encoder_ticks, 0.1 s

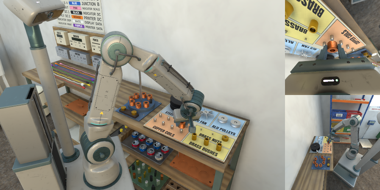R joints -10 12 -18 124 45 53 -118, 461 71 68, 8 50 -86, -99 17 0, 33. Torso joints 370. Base. Camera 78 -622 668, 23 84 -49, 96 -29 -4
1934,2185,1846,3461,2555,2649,704,33,370,0,0,2048

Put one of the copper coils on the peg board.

1932,2187,1848,3462,2553,2642,706,20,370,0,0,2048
